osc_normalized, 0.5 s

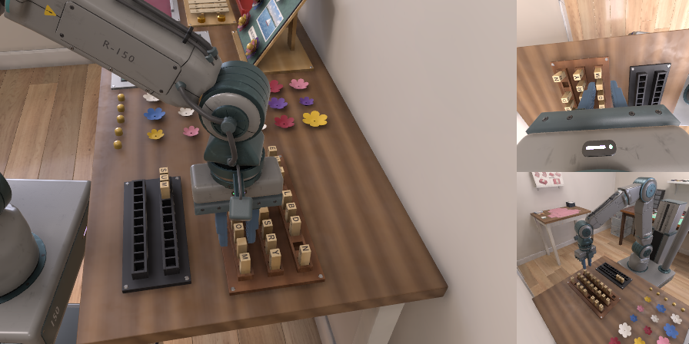R 475 -54 88, 0 0 -100, -98 -19 0, 28. Camera 495 -490 611, 1 73 -68, 100 1 3

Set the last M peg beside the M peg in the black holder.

[0.054, -0.056, -0.243, 0.000, 0.000, 0.000, 0.49]
